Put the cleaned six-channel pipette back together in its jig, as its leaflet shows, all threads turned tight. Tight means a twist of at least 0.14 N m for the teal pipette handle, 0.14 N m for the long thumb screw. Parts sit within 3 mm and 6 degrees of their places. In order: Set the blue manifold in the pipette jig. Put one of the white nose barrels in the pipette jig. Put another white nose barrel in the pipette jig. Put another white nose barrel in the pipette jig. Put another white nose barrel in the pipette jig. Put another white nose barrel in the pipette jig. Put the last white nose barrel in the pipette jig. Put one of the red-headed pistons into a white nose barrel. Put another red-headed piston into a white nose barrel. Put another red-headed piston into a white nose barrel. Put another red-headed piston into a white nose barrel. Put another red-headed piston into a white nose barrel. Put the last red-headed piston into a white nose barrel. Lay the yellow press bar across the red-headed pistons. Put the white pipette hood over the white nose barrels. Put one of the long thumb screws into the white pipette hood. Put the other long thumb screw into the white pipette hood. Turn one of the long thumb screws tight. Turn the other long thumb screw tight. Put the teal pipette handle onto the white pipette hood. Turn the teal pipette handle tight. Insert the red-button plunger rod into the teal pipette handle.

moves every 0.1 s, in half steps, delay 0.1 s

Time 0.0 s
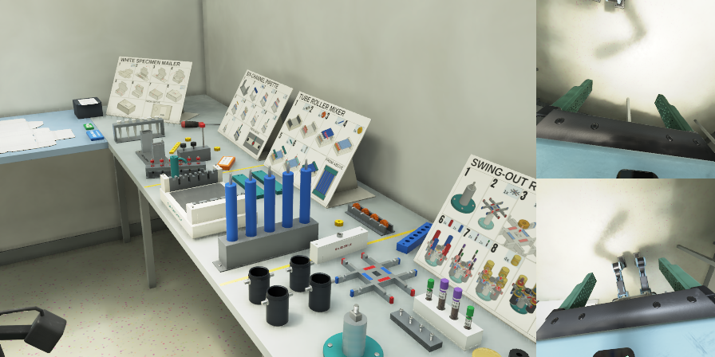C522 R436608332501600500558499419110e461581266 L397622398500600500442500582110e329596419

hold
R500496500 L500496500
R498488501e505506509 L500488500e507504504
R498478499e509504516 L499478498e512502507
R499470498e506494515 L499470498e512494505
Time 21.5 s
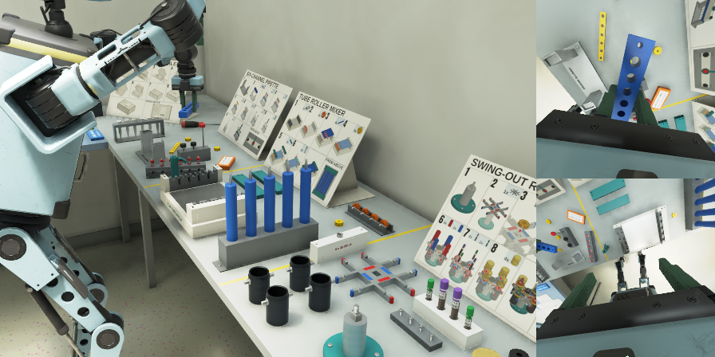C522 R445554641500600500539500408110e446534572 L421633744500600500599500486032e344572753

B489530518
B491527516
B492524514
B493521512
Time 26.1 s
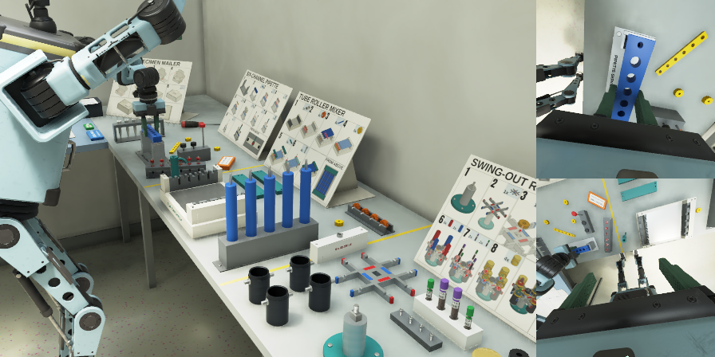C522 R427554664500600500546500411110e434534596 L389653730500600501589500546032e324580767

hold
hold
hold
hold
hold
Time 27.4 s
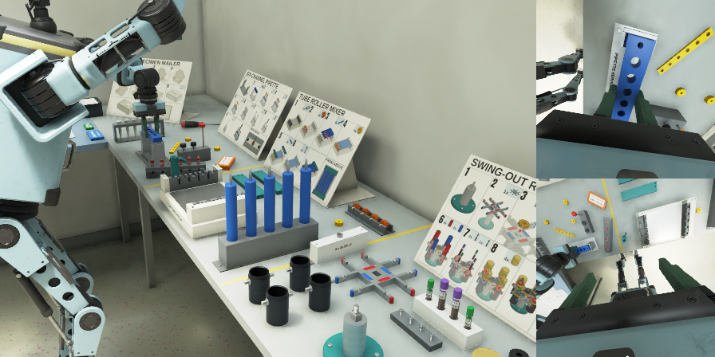C522 R427554664500600500546500411110e434534596 L390654729501600497589500546032e323581767

L500506500
L500500500
hold
hold
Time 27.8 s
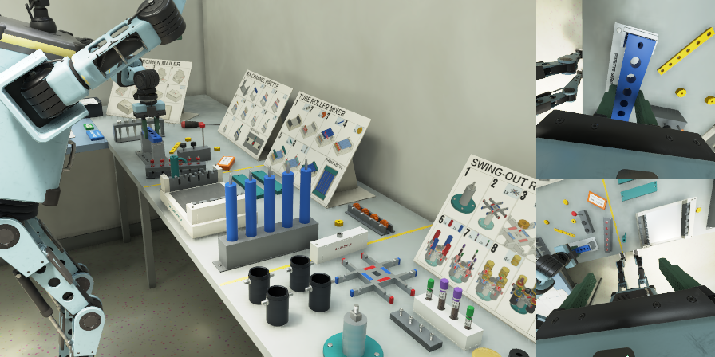C522 R427554664500600500546500411110e434534596 L390655729501600497589500546032e323581767

hold
hold
hold
L500500500500500500514
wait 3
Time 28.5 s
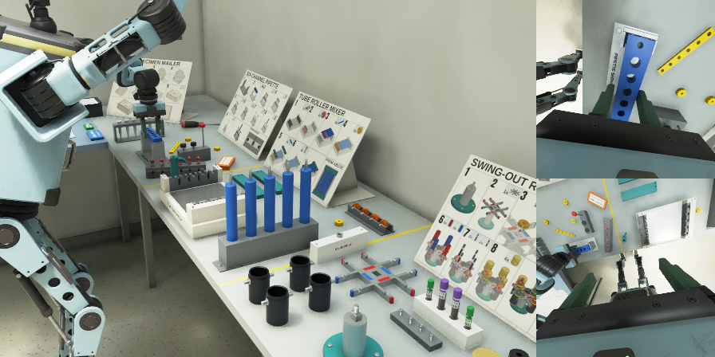C522 R427554664500600500546500411110e434534596 L390655729501600497589500546046e323581767

L500498500
L499480502498498501500
L495460506498496501484
L485450519500486500500
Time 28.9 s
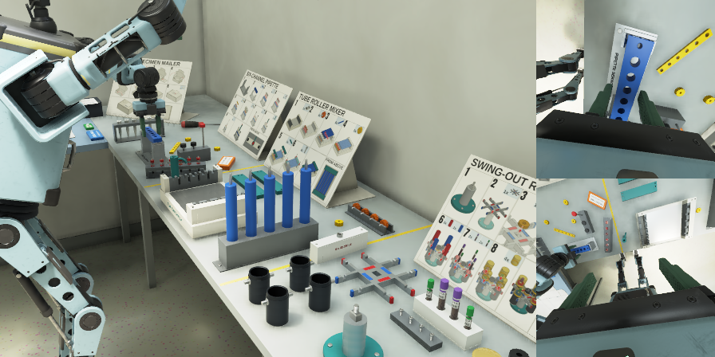C522 R427554664500600500546500411110e434534596 L389650730501600496588501547040e321580767

L472452533501476502500
L457468552501462502500
L447490568501452502500
L440502574501446502500
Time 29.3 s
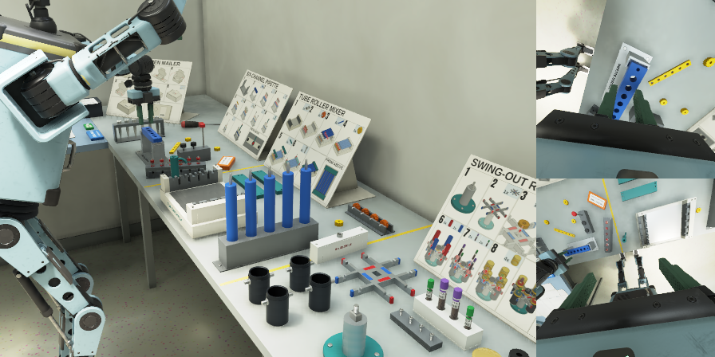C522 R427554664500600500546500411110e434534596 L381643741501600497572501569030e308577768

L439504576501444502500
L441504576501446502500
L440502574501446502500
L438502574502446501500
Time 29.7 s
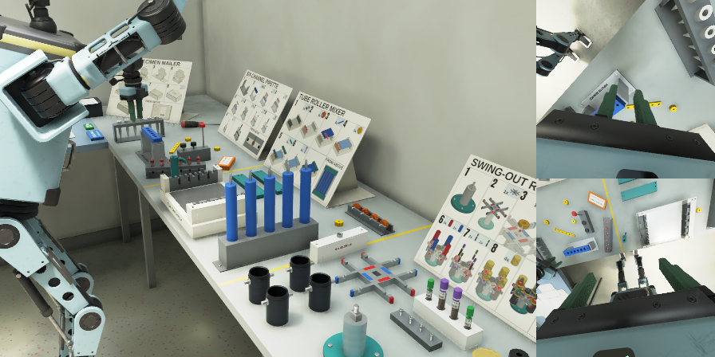C522 R427554664500600500546500411110e434534596 L368644758501600497538502593030e291578767

L439502576502446501500
L441504576501446502500
L441504576501444502500
L440502574501446502500
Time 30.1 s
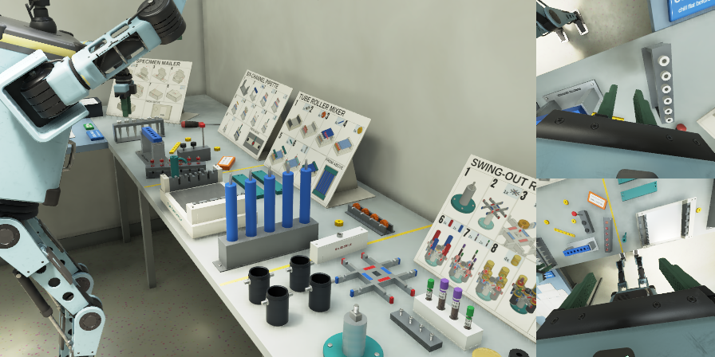C522 R427554664500600500546500411110e434534596 L355645774501600498496502600030e279577763

L442502573502448501500
L450508565502454501500
L459512552501462502500
L474520533501476502500
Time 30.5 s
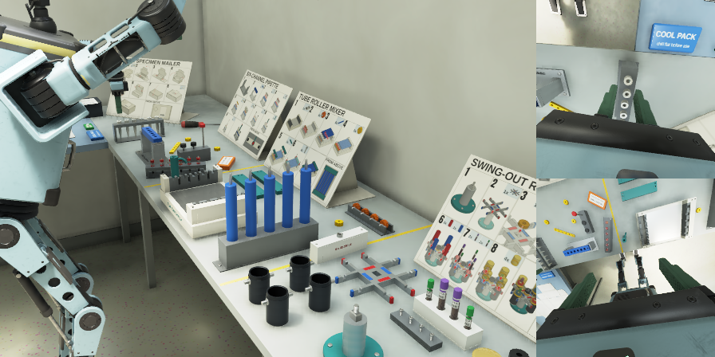C522 R427554664500600500546500411110e434534596 L344646788500600499462501593030e273576761

L487528514502490499500
L497522503
hold
L500500500500500500500
